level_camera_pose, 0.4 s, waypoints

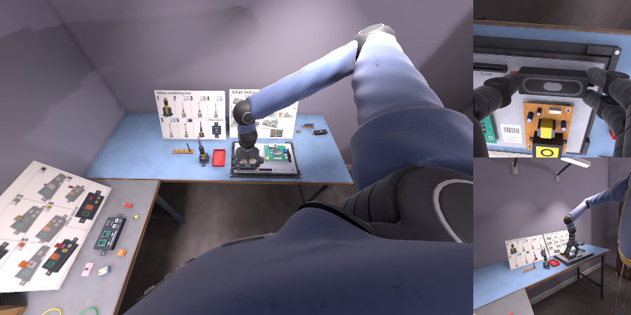R 56 720 464, 5 99 11, -100 5 2, 78, tips 0 -50 176, 15 50 178, -15 50 178. Base. Head -22 54. Camera 1572, 0 81 58, 100 0 0
R514680366505599511400505502078t500500500i500500500m500500500 B500500500 E500500

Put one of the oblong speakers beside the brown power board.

R514681366504599510400504502063t500531493i500474496m500474496
